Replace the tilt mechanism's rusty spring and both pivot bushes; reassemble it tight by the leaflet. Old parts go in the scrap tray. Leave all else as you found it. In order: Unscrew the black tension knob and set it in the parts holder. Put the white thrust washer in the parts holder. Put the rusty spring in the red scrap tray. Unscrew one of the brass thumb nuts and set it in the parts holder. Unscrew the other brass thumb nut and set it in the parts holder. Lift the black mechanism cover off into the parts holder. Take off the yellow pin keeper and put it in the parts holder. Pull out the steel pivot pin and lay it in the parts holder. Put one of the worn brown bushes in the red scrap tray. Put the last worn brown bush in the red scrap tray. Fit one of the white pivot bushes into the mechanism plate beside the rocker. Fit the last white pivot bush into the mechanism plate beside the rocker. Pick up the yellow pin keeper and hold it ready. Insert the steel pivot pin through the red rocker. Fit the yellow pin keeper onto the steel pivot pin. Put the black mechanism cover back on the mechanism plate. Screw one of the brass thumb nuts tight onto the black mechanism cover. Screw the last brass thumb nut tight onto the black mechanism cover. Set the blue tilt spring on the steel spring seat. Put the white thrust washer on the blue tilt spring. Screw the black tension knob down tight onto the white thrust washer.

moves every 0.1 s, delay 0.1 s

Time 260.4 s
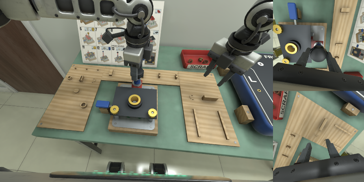C555 R570585321500600500559500420045e621530270 L501584328501600500548499588050e432520309 E502555

L500502500500556501500
L500502500499556500500
L500502500499557501500
L500502500500557501500e500501500
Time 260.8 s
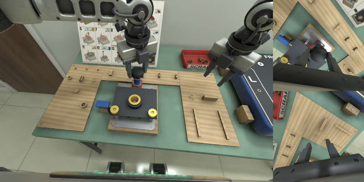C555 R570585321500600500559500420045e621530270 L501584328501600500597499524050e432522309 E502555

L500502500500556501500
L500502500500556501500
L500502500500556501500
L500502500500557501500
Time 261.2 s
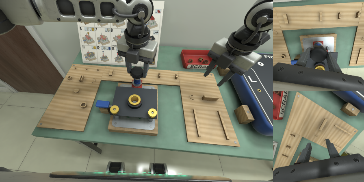C555 R570585321500600500559500420045e621530270 L501584328501600500584500445050e432523309 E502555

L500502500500545501500
L500502500500522501500
hold
hold
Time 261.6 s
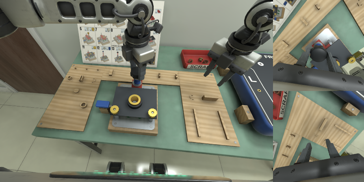C555 R570585321500600500559500420045e621530270 L501584328501600500547500412050e432523309 E502555

L500502500500478501512
L500502500500454501500e502496500
L500501500501444500500
L500499500501443500500
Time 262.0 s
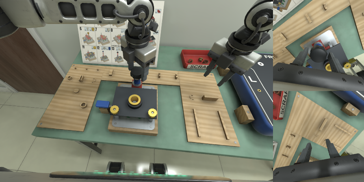C555 R570585321500600500559500420045e621530270 L501585328500600500580500439062e432522309 E502555

L499500500500443500500
L500500500500443500500
L500500500500443500500
L500500500500444500500e500493499
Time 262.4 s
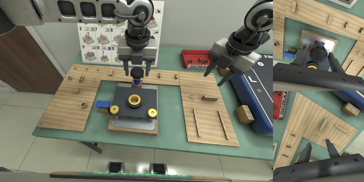C555 R570585321500600500559500420045e621530270 L501585328500600500598500519062e432522309 E502555

Re501496500 L500500500500444500500
L500499500500443500500
L500500500500443500500
L500501500501443500500
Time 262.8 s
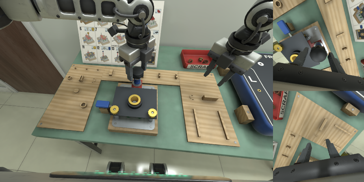C555 R570585321500600500559500420045e621529270 L501585328500600500552500585062e433519309 E502555

L500500500501443500500
L500499500500444500500
L500500500500444500500
L500500500500443500500
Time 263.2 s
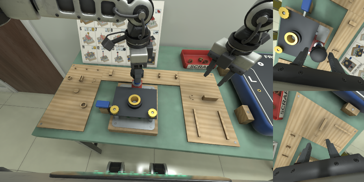C555 R570585321500600500559500420045e621529270 L501585328500600500472500596062e433518309 E502555

L500500500500443500500
L500500500500443500500e501493499
L500500500501443500500
L500500500501444500500
